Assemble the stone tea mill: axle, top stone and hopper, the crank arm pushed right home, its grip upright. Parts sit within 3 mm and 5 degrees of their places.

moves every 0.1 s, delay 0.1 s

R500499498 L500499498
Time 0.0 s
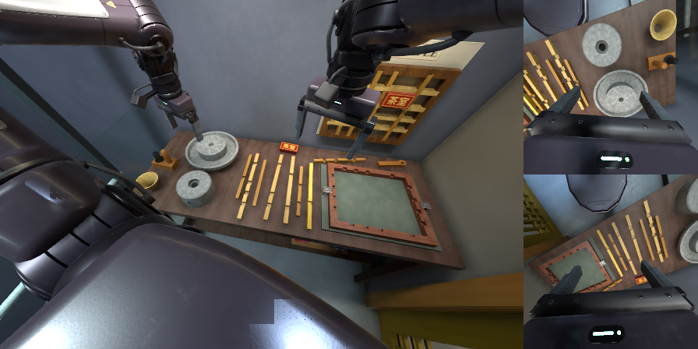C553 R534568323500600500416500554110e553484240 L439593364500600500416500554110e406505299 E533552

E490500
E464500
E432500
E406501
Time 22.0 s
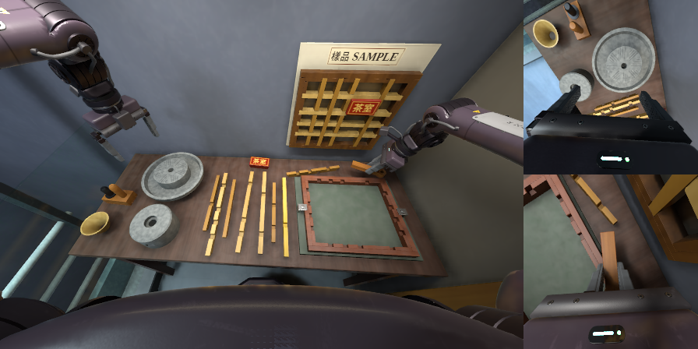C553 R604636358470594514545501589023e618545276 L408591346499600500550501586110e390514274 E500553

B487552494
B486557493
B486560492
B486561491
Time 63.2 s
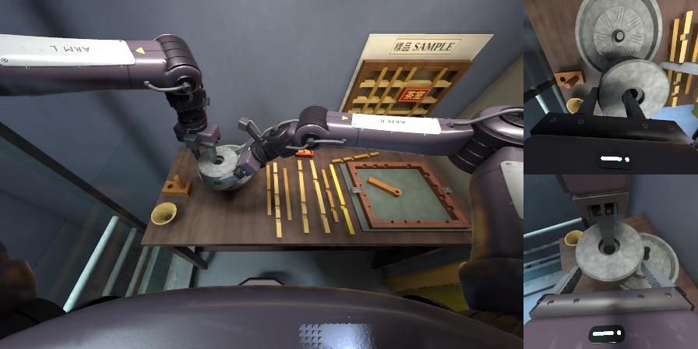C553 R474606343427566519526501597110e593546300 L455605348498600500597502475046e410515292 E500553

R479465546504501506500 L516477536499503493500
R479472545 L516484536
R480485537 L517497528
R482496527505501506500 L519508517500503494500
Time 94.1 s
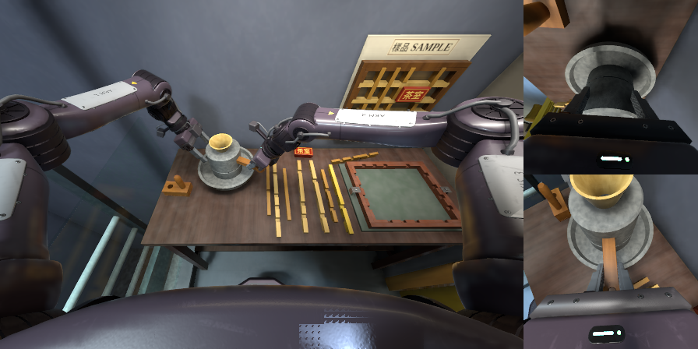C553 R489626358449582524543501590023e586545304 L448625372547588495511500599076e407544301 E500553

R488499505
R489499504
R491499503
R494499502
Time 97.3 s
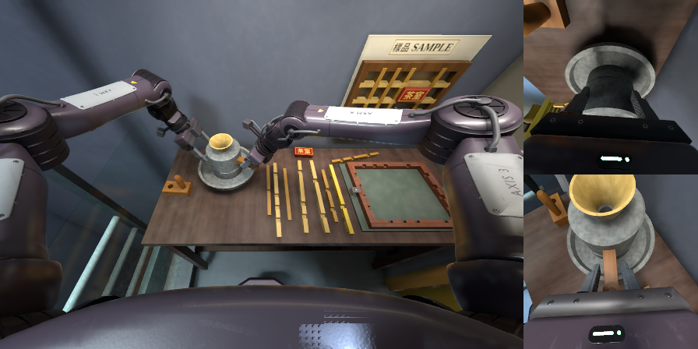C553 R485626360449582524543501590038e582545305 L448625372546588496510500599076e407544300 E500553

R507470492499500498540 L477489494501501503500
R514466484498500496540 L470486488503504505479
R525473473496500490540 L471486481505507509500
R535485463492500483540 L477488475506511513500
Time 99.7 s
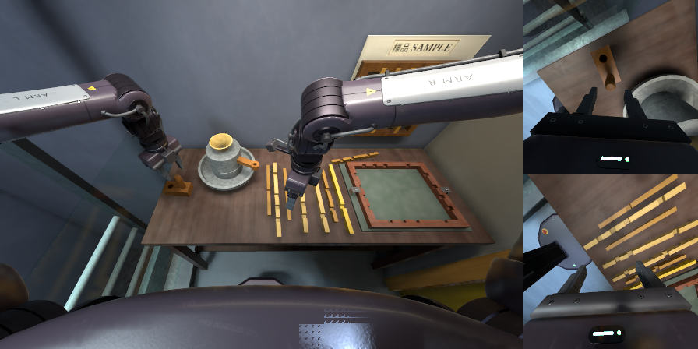C553 R525612317500600500544500590090e591517293 L423624346500600500549500587049e389532283 E500553

L500508499
L499518499
L499524500
L499525500500501501460e506507509
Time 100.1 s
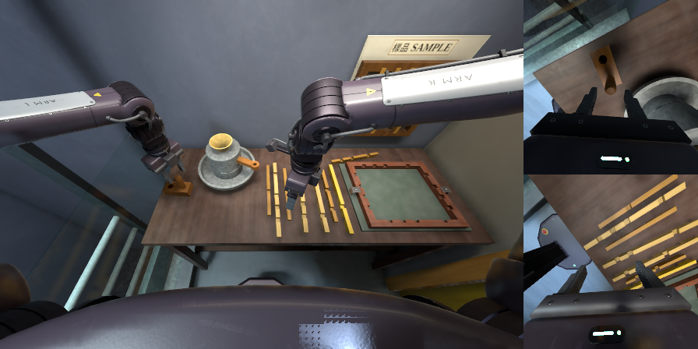C553 R525612317500600500544500590090e591517293 L423628346500600500549500587049e389534284 E500553

L500521499500501501460
L500514499501500500460
L500506499
L501501499500500500500
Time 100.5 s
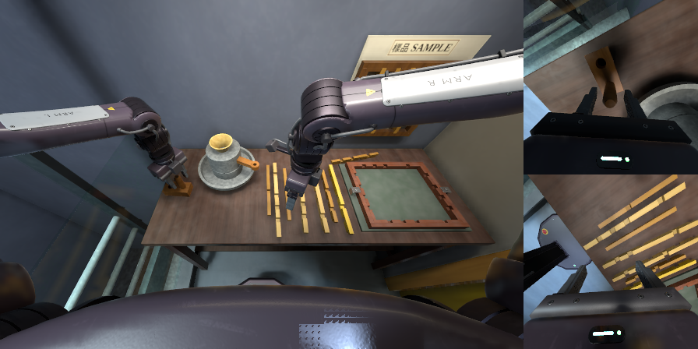C553 R525612317500600500544500590090e591517293 L422638346500600500550500587048e390537286 E500553

L501499499500500500460
L501499499
hold
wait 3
L501487499
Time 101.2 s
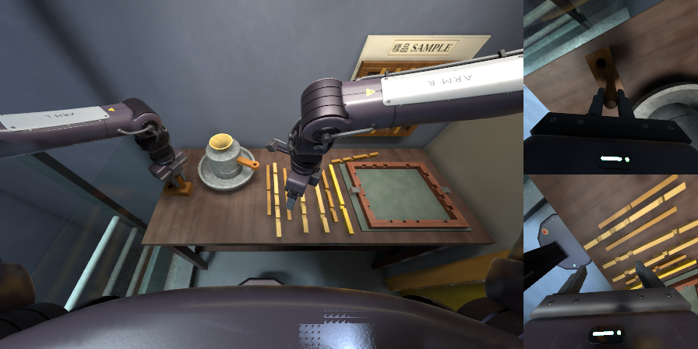C553 R525612317500600500544500590090e591517293 L422638346500600500550500587023e390537286 E500553

L503475499
L514464496500502501500
L529460494500504501500
L545462493500508500500e518481511
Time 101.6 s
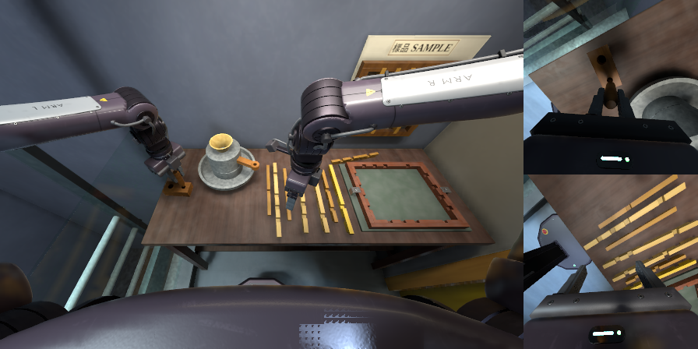C553 R525612317500600500544500590090e591517293 L425629345499600500551500586023e390533285 E500553

L556469492499512500500e525481516
L562474495499514500500e535477520
L563476499500514500500e541476521
L562477504500513500500e545481521
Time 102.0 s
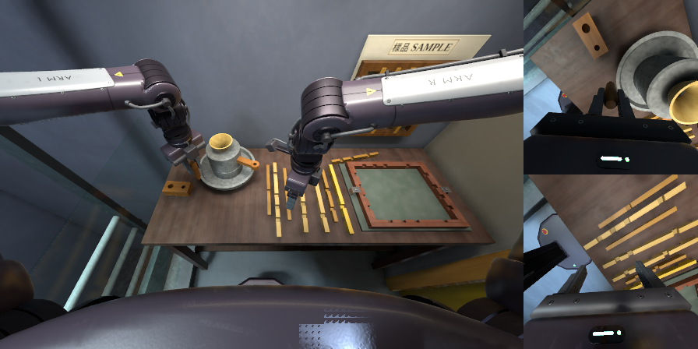C553 R525612317500600500544500590090e591517293 L447614343499600500564500577023e400524290 E500553

L561478510500513499500e552482519
L560479517500514499500e559482516
L558480521500514500500e562488514
L554491520500512500500e558500514
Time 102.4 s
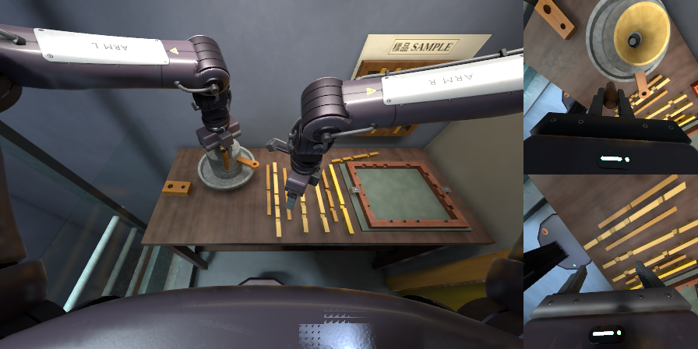C553 R525612317500600500544500590090e591517293 L474604348499600500579501562023e422515298 E500553

L545503517501509500500e550509512
L526513511501505500500e531513509
L509517504e512512506
L500512500
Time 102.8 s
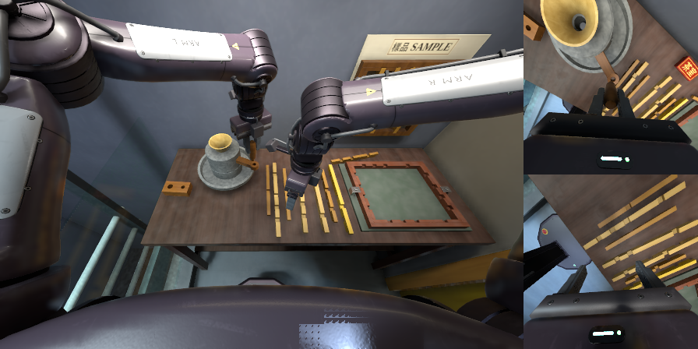C553 R525612317500600500544500590090e590517293 L493605355498600500587501550023e442517302 E500553

hold
hold
hold
hold
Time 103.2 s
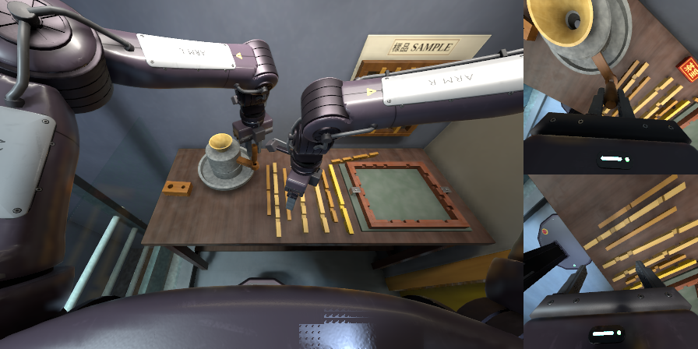C553 R525612317500600500544500590090e590517293 L493608355499600500587501550023e442518303 E500553

hold
hold
L497500498
hold
L498499499
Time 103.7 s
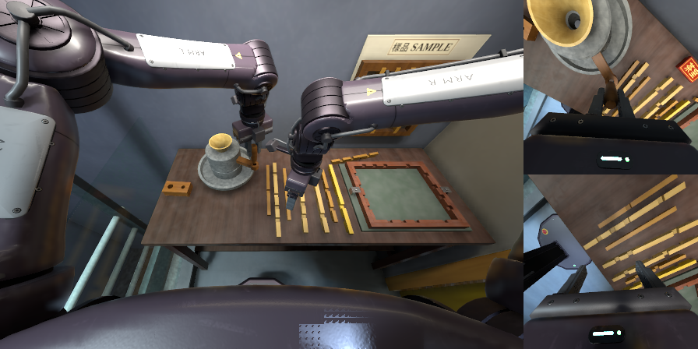C553 R525612317500600500544500590090e590517293 L493608355499600500587501550023e442518303 E500553

hold
hold
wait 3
L500500499500500499500
L501502500
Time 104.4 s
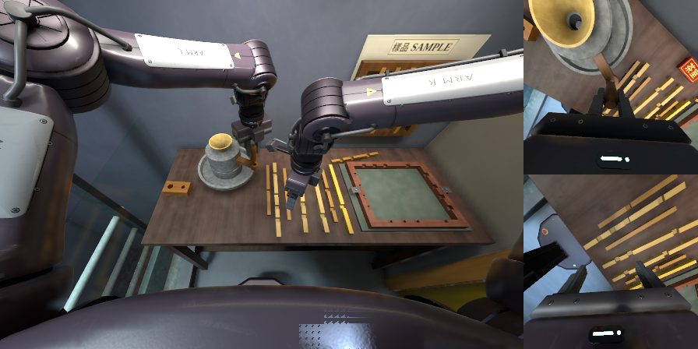C553 R525612317500600500544500590090e590517293 L493608355499600500587501550023e442518303 E500553

L502504500
L501505500
L500504499
L500504499
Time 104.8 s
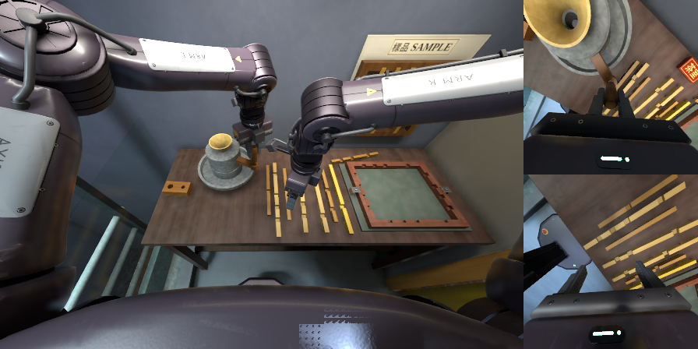C553 R525612317500600500544500590090e590517293 L493610356500600500587500550023e442519304 E500553

L499504499
L499505498
L499505498
L499505499
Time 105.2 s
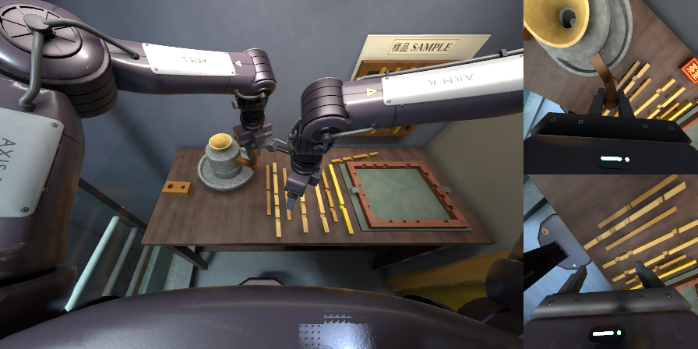C553 R525612317500600500544500590090e590517293 L493613356500600500587500550023e442520304 E500553

L499504499
L500504499
L500503499
hold
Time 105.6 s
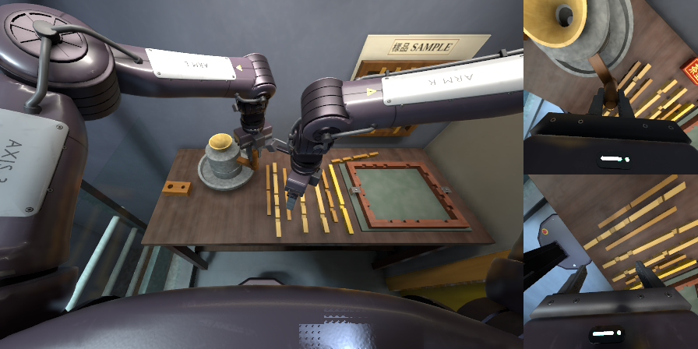C553 R525612317500600500544500590090e590517293 L494615356500600500587500550023e442522305 E500553

hold
L499500498500500500527
hold
hold
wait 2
